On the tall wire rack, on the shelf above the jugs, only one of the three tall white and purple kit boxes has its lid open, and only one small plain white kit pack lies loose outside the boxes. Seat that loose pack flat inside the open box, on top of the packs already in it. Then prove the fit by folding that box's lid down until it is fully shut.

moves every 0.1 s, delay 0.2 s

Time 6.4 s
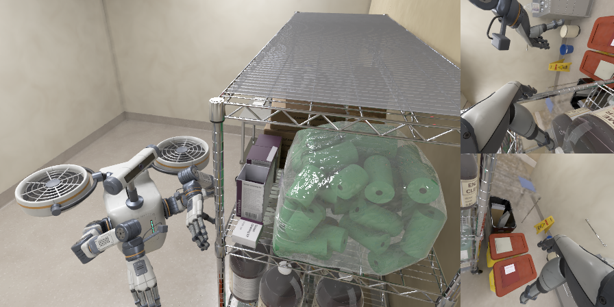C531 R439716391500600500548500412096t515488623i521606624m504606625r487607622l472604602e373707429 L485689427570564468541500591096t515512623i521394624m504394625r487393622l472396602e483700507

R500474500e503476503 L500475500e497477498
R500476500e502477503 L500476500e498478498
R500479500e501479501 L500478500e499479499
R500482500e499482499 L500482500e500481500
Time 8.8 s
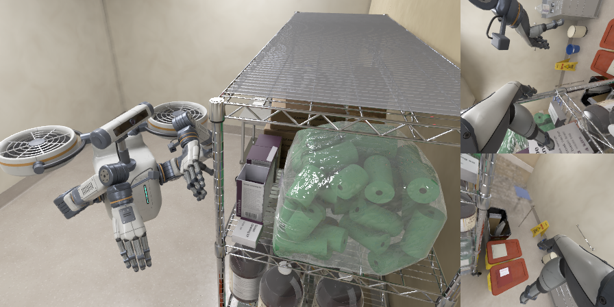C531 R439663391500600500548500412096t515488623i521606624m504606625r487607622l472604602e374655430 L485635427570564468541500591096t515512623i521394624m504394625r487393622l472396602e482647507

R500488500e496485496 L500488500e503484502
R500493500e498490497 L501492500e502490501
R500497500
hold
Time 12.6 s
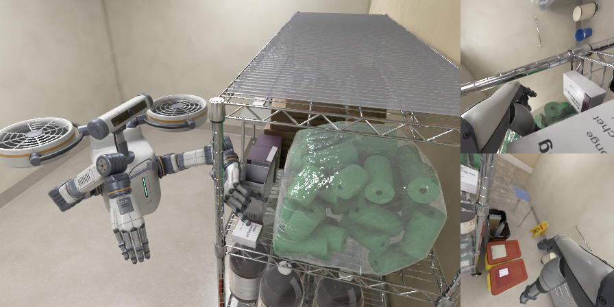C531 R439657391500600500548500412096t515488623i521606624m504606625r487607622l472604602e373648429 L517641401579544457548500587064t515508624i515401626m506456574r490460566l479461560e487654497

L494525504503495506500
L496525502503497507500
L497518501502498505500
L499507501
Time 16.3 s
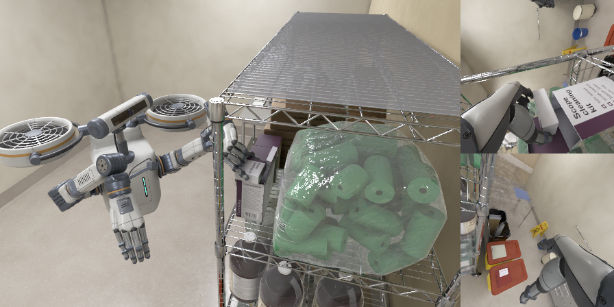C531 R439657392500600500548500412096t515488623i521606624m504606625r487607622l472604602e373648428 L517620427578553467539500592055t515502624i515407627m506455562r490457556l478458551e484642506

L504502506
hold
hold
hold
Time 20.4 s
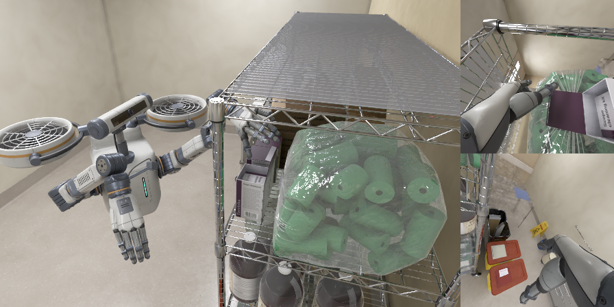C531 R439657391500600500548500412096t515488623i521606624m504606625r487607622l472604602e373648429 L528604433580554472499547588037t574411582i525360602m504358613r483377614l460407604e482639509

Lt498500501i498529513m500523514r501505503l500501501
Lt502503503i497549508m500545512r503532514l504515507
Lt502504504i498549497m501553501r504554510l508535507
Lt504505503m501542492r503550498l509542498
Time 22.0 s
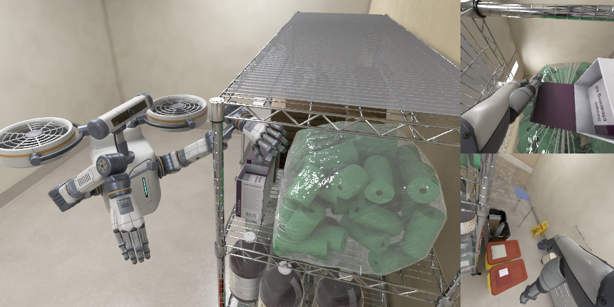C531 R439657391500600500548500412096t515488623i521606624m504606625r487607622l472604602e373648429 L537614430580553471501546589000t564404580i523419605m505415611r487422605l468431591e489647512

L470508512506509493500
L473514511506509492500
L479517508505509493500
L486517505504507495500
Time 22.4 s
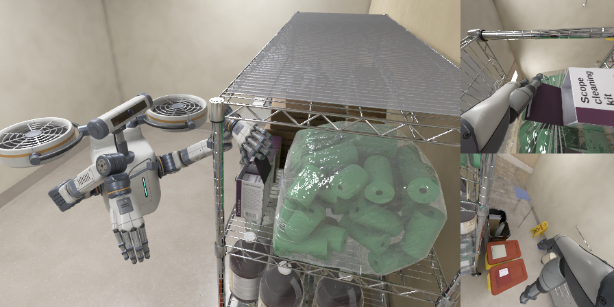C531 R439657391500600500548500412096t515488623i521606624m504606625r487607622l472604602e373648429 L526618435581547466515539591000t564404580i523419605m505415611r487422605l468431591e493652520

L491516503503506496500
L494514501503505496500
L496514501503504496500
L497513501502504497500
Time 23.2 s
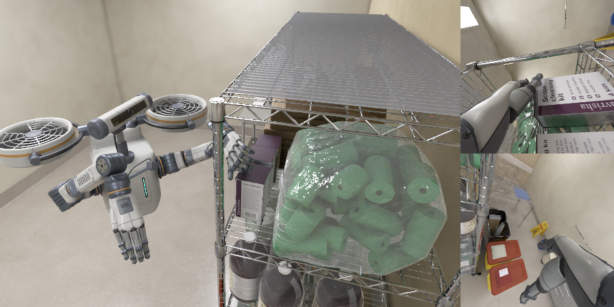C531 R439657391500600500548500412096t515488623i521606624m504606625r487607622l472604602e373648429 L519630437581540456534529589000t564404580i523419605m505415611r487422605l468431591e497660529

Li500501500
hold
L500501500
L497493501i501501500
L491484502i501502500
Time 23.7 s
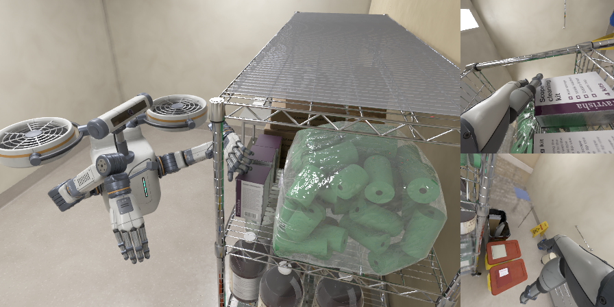C531 R439657391500600500548500412096t515488623i521606624m504606625r487607622l472604602e373648429 L519630437581539456534529589000t564404580i522419605m505415611r487422605l468431591e497659529

L477483508i500501500
L463488513
L455491516i500499500
L454492517
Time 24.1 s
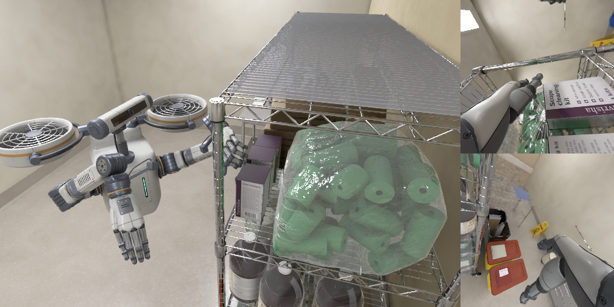C531 R439657391500600500548500412096t515488623i521606624m504606625r487607622l472604602e373648429 L510624440581540456535528589000t564404580i523420605m505415611r487422605l468431591e496656528

L461494514501500500500
L470496510
L484498505e496493502
L495500502
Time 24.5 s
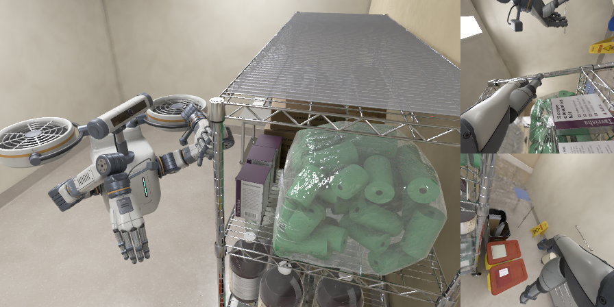C531 R439657391500600500548500412096t515488623i521606624m504606625r487607622l472604602e373648429 L493621446581539456535528590000t564404580i523419605m505415611r487422605l468431591e494651528

hold
hold
hold
hold
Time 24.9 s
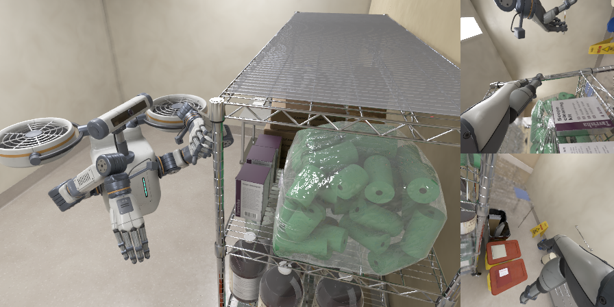C531 R439657391500600500548500412096t515488623i521606624m504606625r487607622l472604602e373648429 L492621447581540457535528590000t564404580i523419605m505415611r487422605l468431591e493650529

hold
hold
hold
hold
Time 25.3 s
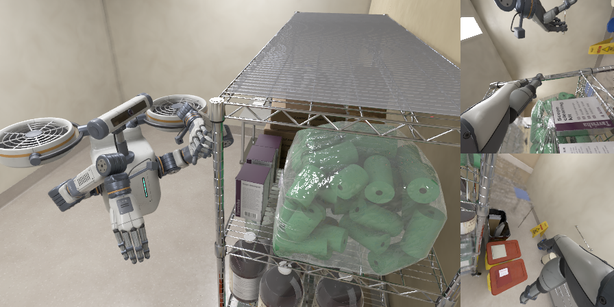C531 R439657391500600500548500412096t515488623i521606624m504606625r487607622l472604602e373648429 L492621447581540457535528590000t564404580i523419605m505415611r487422605l468431591e493650529

hold
hold
hold
hold
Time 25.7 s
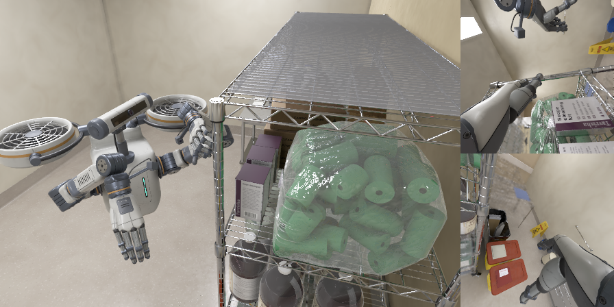C531 R439657391500600500548500412096t515488623i521606624m504606625r487607622l472604602e373648429 L492621447581540457535528590000t564404580i523419605m505415611r487422605l468431591e493650529

done
